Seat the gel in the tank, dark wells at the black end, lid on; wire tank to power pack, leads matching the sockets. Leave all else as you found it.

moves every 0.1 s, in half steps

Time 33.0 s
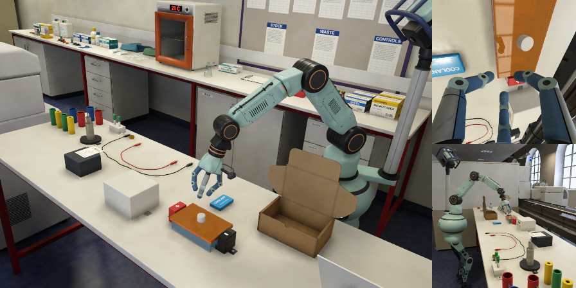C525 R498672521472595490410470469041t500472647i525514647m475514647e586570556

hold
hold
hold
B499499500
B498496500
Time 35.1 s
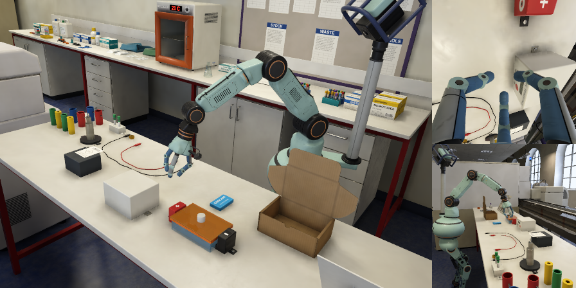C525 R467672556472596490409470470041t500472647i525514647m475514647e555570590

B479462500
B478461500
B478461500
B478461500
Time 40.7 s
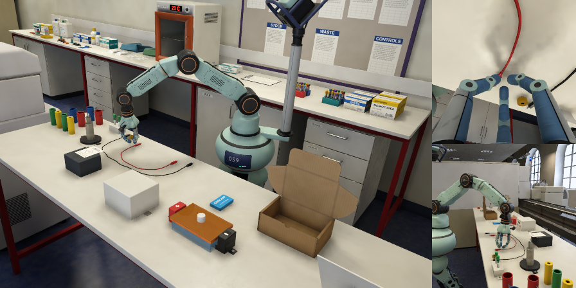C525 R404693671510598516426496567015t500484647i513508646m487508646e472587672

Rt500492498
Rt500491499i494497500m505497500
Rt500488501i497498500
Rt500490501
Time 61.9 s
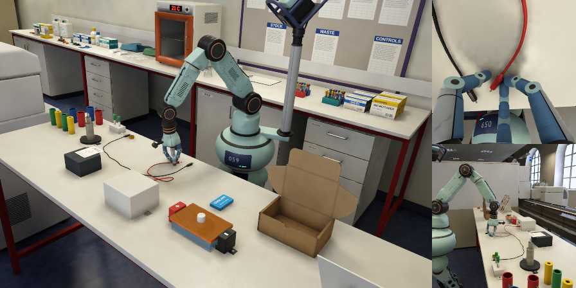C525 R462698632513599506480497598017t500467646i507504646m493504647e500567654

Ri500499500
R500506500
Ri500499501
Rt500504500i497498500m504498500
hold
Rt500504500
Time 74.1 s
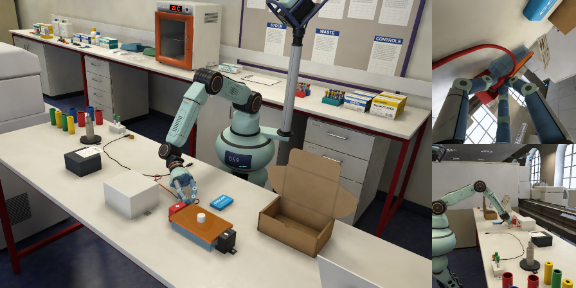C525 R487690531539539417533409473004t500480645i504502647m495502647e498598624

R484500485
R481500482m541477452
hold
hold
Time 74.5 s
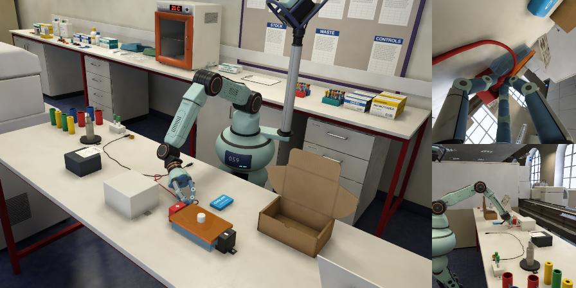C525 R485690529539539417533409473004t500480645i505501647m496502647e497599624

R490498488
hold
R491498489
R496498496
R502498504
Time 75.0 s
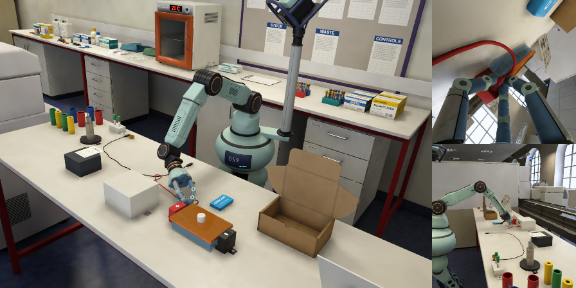C525 R486690530539539416533409473004t500480645i505501647m496501647e497599624

R502500504
hold
hold
Rt500498497i486493490m514493489
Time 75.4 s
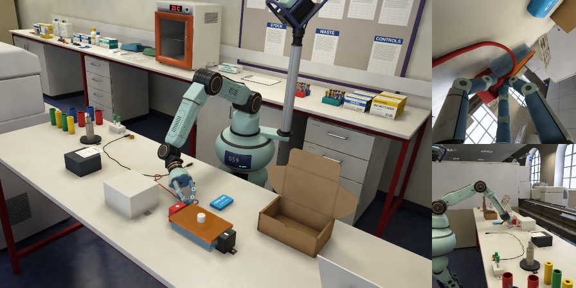C525 R486690530538539416533409473004t500480645i505501647m496502647e497598624

Rt500482499i502503500m497502500
Rt500483498
Rt500480499
Rt500496502m500501499
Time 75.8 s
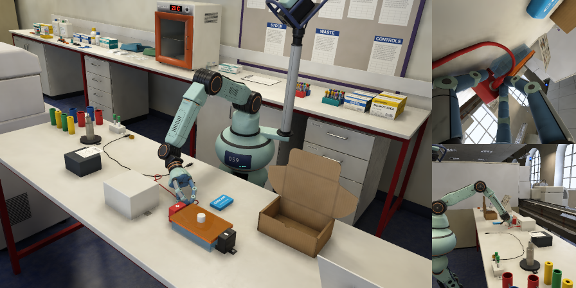C525 R486690530538539416533409473022t500459643i507504647m492504647e497598624

Rt500505504m501500499
Rt500511504
Rt500508502
hold
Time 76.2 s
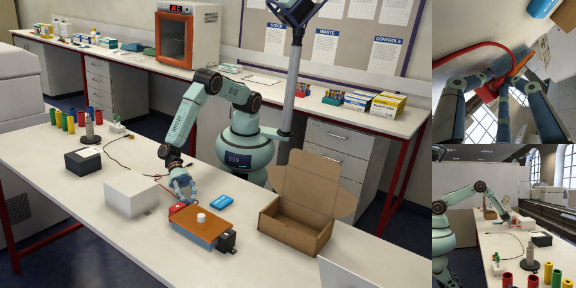C525 R486690530538539416533409473016t500469647i507504647m492504647e497598624

hold
hold
R496490516
R492480531
R491472550501502499500
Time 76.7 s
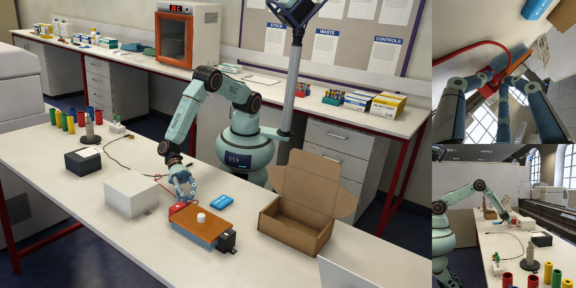C525 R485687535538539416533409473016t500469647i507504647m492504647e497595626

R489470561506506497500
R480476567515514495500
R469486567525522491500
R463490567531528488500
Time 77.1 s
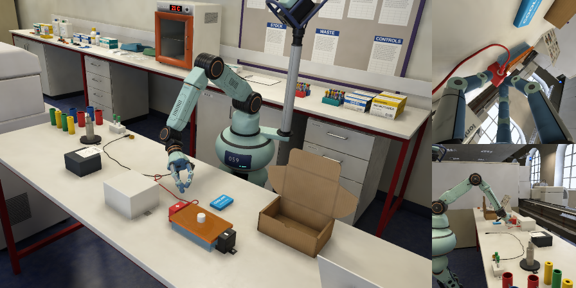C525 R479683550529548418523413457016t500469647i507504647m492504647e498583635

R459494566535530486500
R459494566535530486500
R458494565535530489500
R458494565535532489500
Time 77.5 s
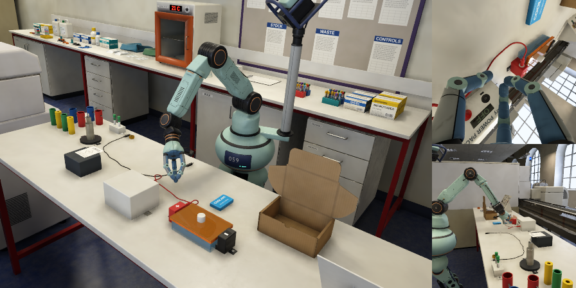C525 R470682565516567427503426433016t500469647i507504647m492504647e501573643

R458496565532532489500
R458496568529534489500
R456496569527536492500
R456496569524538495500
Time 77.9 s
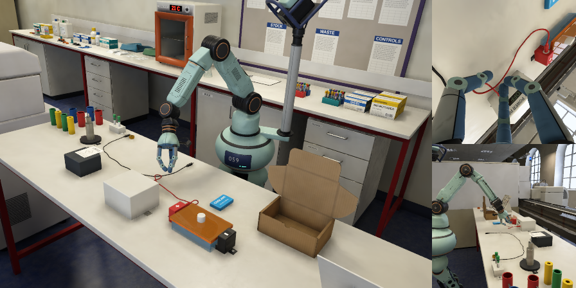C525 R460681580503580440478442421016t500469647i507504647m492504647e504566650

R455498570523540497500
R455500570521542498500
R455500573520544500500
R455500573517544502500
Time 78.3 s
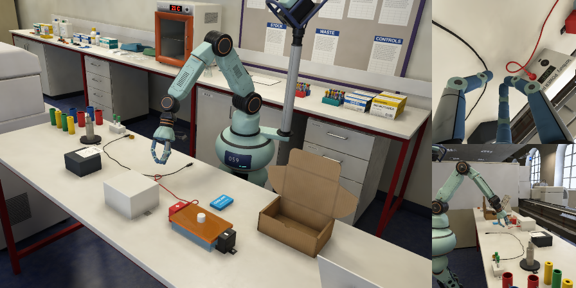C525 R451681594489587452456453424016t500469647i507504647m492504647e507562656

R455502573516544504500
R454502575514546502500
R451502578513546501500
R450502579511544497500
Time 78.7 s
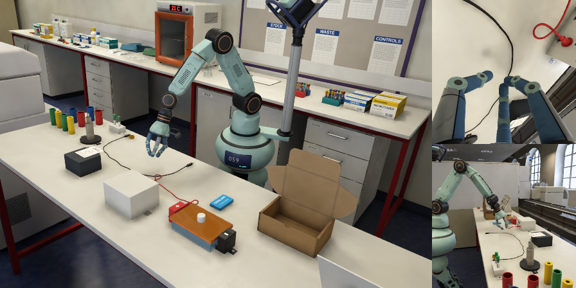C525 R438681614473591470430460441016t500469647i507504647m492504647e508560660

R450502582508544494500
R448502583505544491500
R444502585504544487500
R444502588502542483500
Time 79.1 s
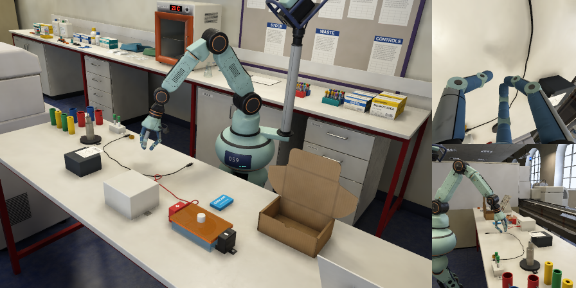C525 R426682633473595482412468466016t500469647i507504647m492504647e503561664

R443502589500540480500
R443502589498542482500
R441502588501544482500
R443504586505542483500
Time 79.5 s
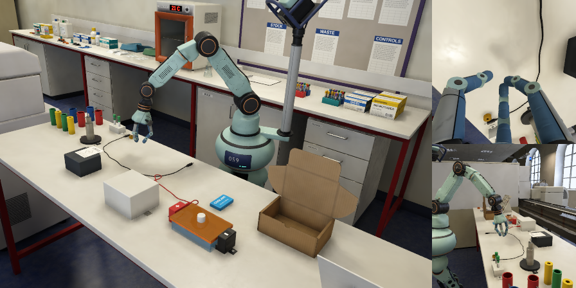C525 R415682650481598488402480493016t500469647i507504647m492504647e493565670

R444504588507544484500
R444504588508546486500
R443506589511546486500
R441508588514546486500
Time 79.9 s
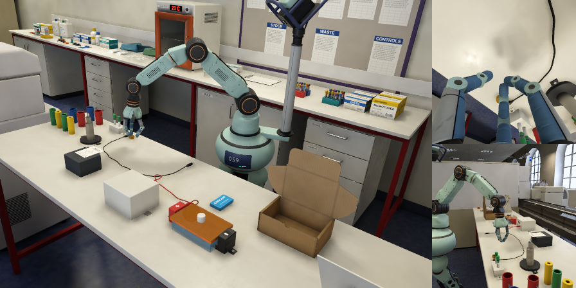C525 R403683670491600499404492526016t500469647i507504647m492504647e482574677

R441508585517546485500
R443508586518548487500
R444510585517546488500
R455520573514536491500
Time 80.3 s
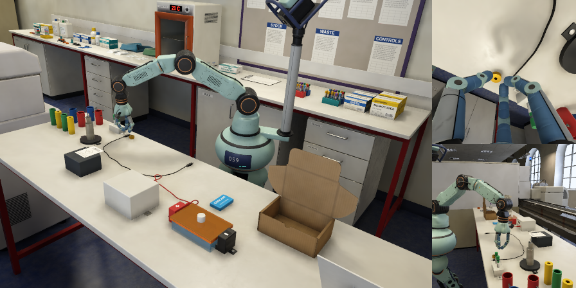C525 R389685692506599513420497560016t500469647i507504647m492504647e468590683

R470530560510526493500
R485532539506512497500
R495530523
R500518508
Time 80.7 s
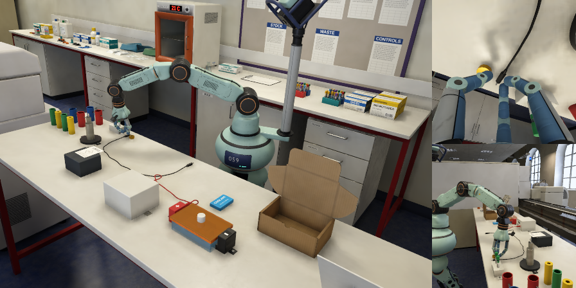C525 R387692699510598516426496567016t500469647i507504647m492504647e463601687

hold
R500500500
hold
R499502501
R493510504
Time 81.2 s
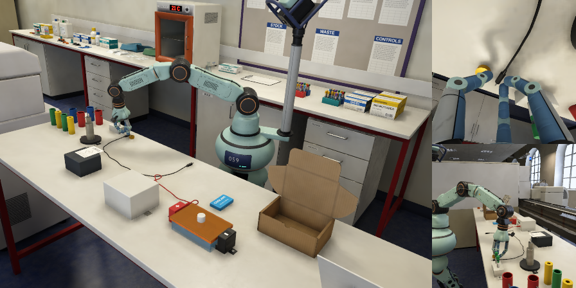C525 R386693700509598516425496566016t500469647i507504647m492504647e463601687

R488520510
R490524510500498500500
R497524509
R502520507
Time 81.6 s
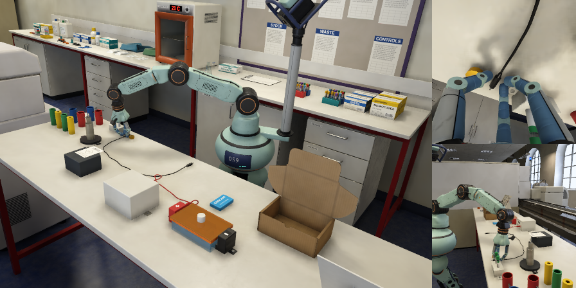C525 R385698702509598516425496566016t500469647i507504647m492504647e461606688

R503516506
R502510504
hold
hold
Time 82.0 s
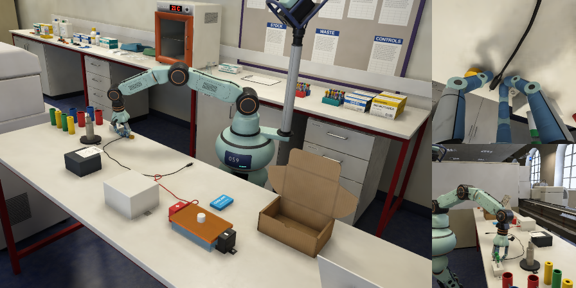C525 R385698702509598516425497566015t500470647i507504647m492504647e460606689

R502508504501500501500t500506500i496498500m504498500
hold
hold
Rt500506500
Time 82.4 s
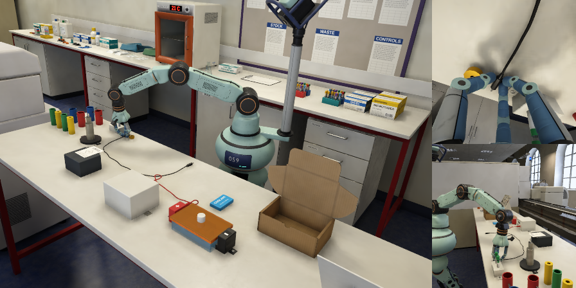C525 R385698702509598516425496566009t500475647i505502647m493502648e461606689

hold
Rt500503499i494497497m508497496
Rt500510495i485491489m517492489
Rt500516492i477487482m525487481
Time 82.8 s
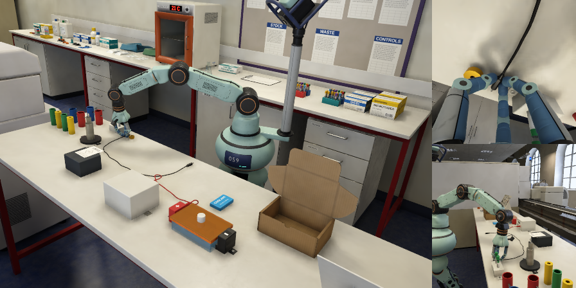C525 R385698702509598516425496566006t500478646i504501647m494502647e461606689

Rt500518491i475486480m527486479
R501504499
R501496499
R500486500
R500472500t500515494i478489484m524489483
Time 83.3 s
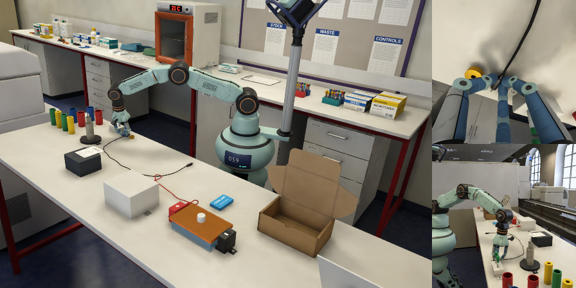C525 R385697702509598516425496566005t500479645i504501646m494501647e461605689

R500462500t500511495i482491487m520491486
R500464500
R500472500m520491487
R500484500t500512495
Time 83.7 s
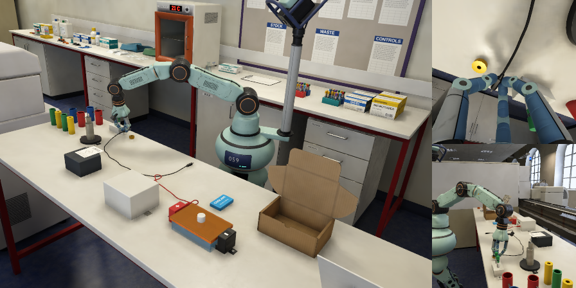C525 R385690702509598516425496566005t500478646i504501646m494501647e462601689

hold
hold
hold
R510492484497490503500
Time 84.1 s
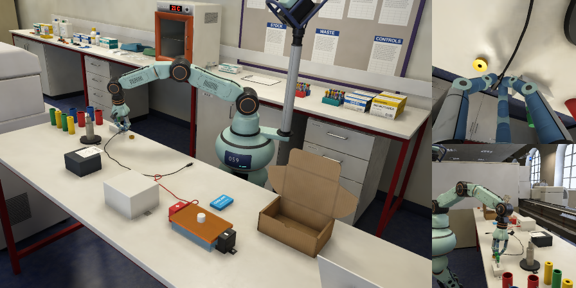C525 R385689702508598516424496565005t500478646i504501646m494501647e463601689

R522482466497476506500
R533470448496466510500t500513494i480490486m521490485
R538464434493456513500t500512495i482491487m520491486
R542460427492450514500t500514494i479490485m522490484
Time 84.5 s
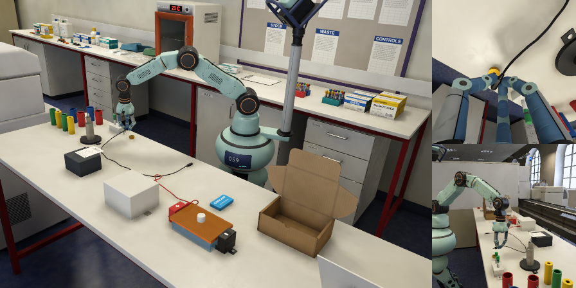C525 R392682690496599513409491541005t500478646i504501646m494501647e472585683

R546458425492448514500t500516493i477488483m525488482
R548460421492448514500t500517492i475487481m527487480
R548464421495448514500
R548470418496446513500t500517492
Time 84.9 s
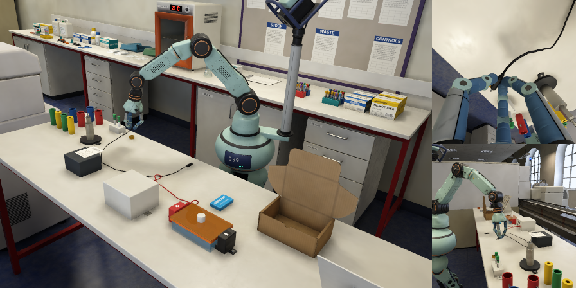C525 R402674672481598503402481502005t500479646i504501647m494501647e487569677

R549476417498446514500
R549482417499446516500
R550488415502446516500
R550494412503446514500
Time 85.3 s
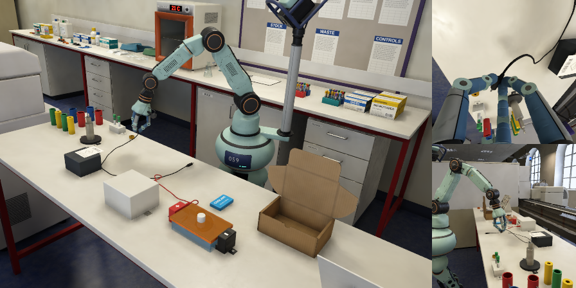C525 R413671653470595493412470462005t500479646i504501647m494501647e500560672

R550498412506444514500t500515493i477489483m524489482
R550500412506444514500t500514494i479490485m523490484
R550500412506446511500t500512495i482491487m520491486
R550500412506446508500i481490486m521490485
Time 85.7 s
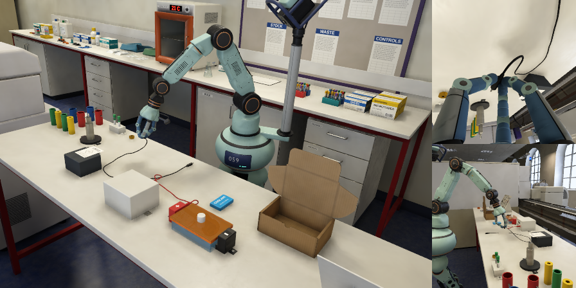C525 R425670633465592484439465429005t500478646i504501647m494501647e508557668

R549500411507444507500t500513494
R547500413509444505500
R549500411509444503500t500512495i482491487m520491486
R549502414508446500500t500514494i479490485m522490484
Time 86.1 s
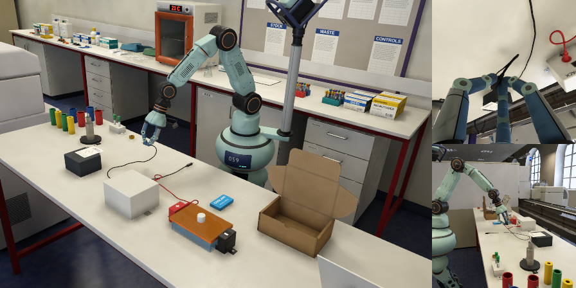C525 R434670616470593477471468410005t500478646i504501647m494501647e512557662

R549506414507444501500t500513494i480490486m521490485
R547514413507444501500
R546520414506444500500t500515493i478489484m524489483
R546524417503444500500t500513494i480490486m521490485
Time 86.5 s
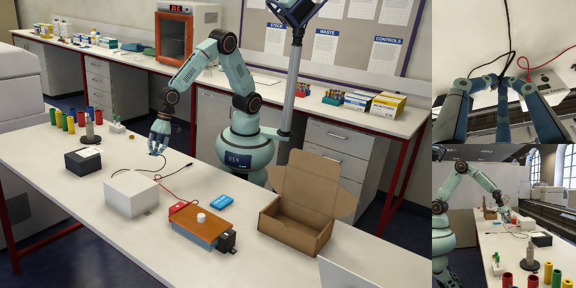C525 R446674594481594471517474405005t500479646i504501647m494501647e512560655

R545530418501444499500t500515493i478489484m524489483
R545536418501444499500t500517492i476488481m526488480
R543540420500444497500i475487480m527487479
R542542418500446497500t500518491
